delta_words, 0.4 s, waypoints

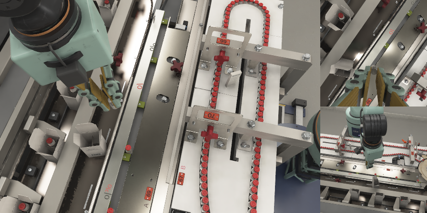R -94 535 275, 19 98 4, 95 -19 25, 12. Camera 709, 2 90 43, 100 -3 0

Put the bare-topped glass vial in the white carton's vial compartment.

R left 62 down 11 near 51 tipaway 1 cw 7 tipright 3 close 2
